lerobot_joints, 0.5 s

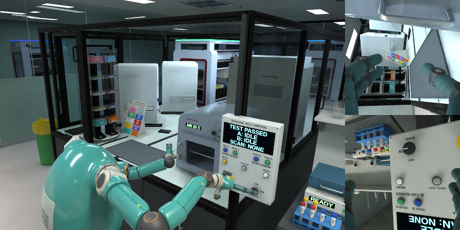R joints -27 87 41 117 52 -40 -44, 474 -535 343, 92 -15 -37, 16 99 0, 126, tips 0 -80 143, 12 79 144, -12 79 144. L joints 54 -5 -11 63 -72 -82 75, 657 205 204, 63 77 -10, -3 -10 -99, 60, tips 0 39 145, 12 -38 147, -12 -38 147. Torso joints 487. Base. Camera -414 -1122 938, 61 74 -26, 77 -64 1
{"right_j1.pos": -26.9, "right_j2.pos": 86.9, "right_j3.pos": 40.7, "right_j4.pos": 117.1, "right_j5.pos": 51.8, "right_j6.pos": -39.5, "right_j7.pos": -44.1, "right_grip.pos": 100, "right_thumb_x.pos": 0.0, "right_thumb_y.pos": -80.2, "right_thumb_z.pos": 142.7, "right_index_x.pos": 11.5, "right_index_y.pos": 79.0, "right_index_z.pos": 143.6, "right_middle_x.pos": -11.5, "right_middle_y.pos": 78.7, "right_middle_z.pos": 144.0, "left_j1.pos": 53.6, "left_j2.pos": -5.3, "left_j3.pos": -11.3, "left_j4.pos": 62.6, "left_j5.pos": -72.4, "left_j6.pos": -81.8, "left_j7.pos": 75.4, "left_grip.pos": 47, "left_thumb_x.pos": 0.0, "left_thumb_y.pos": 38.8, "left_thumb_z.pos": 145.4, "left_index_x.pos": 11.5, "left_index_y.pos": -38.1, "left_index_z.pos": 147.1, "left_middle_x.pos": -11.5, "left_middle_y.pos": -37.9, "left_middle_z.pos": 146.6, "t1.pos": 487.2, "forward.pos": 0.0, "left.pos": 0.0, "turn_left.pos": 0.0}

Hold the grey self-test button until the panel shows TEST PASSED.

{"done": true}
